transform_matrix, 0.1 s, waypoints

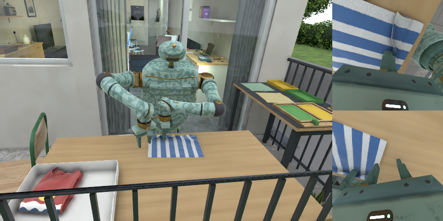R 551 -159 844, -15 -1 -99, 53 -85 -7, 49. L 429 -47 796, 2 0 -100, -100 -6 -2, 0. Base. Camera 1442 -123 1461, -90 7 -43, 6 100 4
right matrix: 0.835 0.529 -0.151 0.551 0.534 -0.846 -0.008 -0.159 -0.132 -0.074 -0.989 0.844; gripper: 0.049
left matrix: 0.057 -0.998 0.025 0.429 -0.998 -0.057 0.004 -0.047 -0.003 -0.025 -1.000 0.796; gripper: 0.000
base: 0.000 0.000 0.000

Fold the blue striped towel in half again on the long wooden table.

right matrix: 0.928 0.328 -0.178 0.563 0.333 -0.943 -0.002 -0.133 -0.168 -0.058 -0.984 0.836
left matrix: 0.057 -0.998 0.036 0.428 -0.998 -0.057 0.005 -0.047 -0.003 -0.036 -0.999 0.796
base: -0.001 0.000 0.000
